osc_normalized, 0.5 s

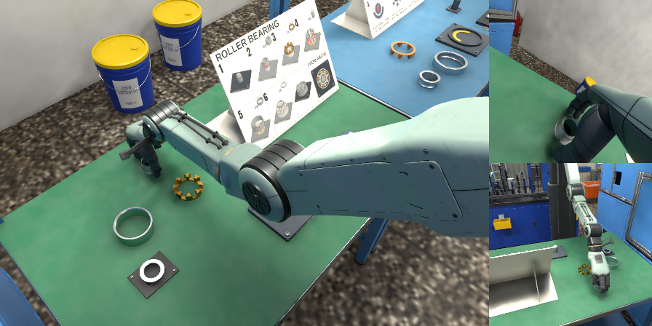R 801 37 27, 0 0 -100, 100 -7 0, 70, tips 20 9 149, 31 97 150, 8 98 150, -13 48 80. Camera 108 288 818, 50 -43 -76, -64 -77 1

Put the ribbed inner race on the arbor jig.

[0.000, 0.000, 0.000, 0.000, 0.000, 0.000, 0.05, 0.000, 0.033, -0.001, 0.000, -0.043, 0.000, 0.000, -0.045, 0.001, -0.003, 0.000, 0.002]
